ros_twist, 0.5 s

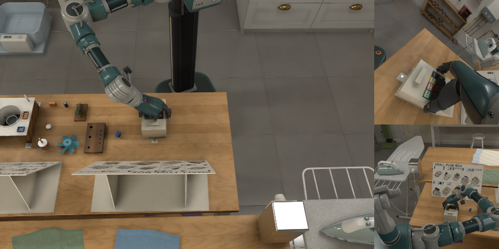R 442 -353 67, 0 0 -100, 36 93 0, 88, tips 15 -5 125, 24 98 126, 6 98 125, -10 42 56, -22 42 51. Base. Camera 1096 -512 1172, -44 21 -87, 38 92 2

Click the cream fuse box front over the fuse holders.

twist: {linear: {x: -0.002, y: 0.001, z: -0.029}, angular: {x: 0.00, y: -0.01, z: 0.00}}
gripper: {position: 0.073}
thumb: {thumb_x: 0.000, thumb_y: 0.000, thumb_z: 0.000}
index: {index_x: 0.000, index_y: 0.000, index_z: 0.000}
middle: {middle_x: 0.000, middle_y: 0.000, middle_z: 0.000}
ring: {ring_x: 0.000, ring_y: 0.000, ring_z: 0.000}
little: {little_x: 0.000, little_y: 0.000, little_z: 0.000}
cmd_vel: {linear: {x: 0.000, y: 0.000}, angular: {z: 0.000}}
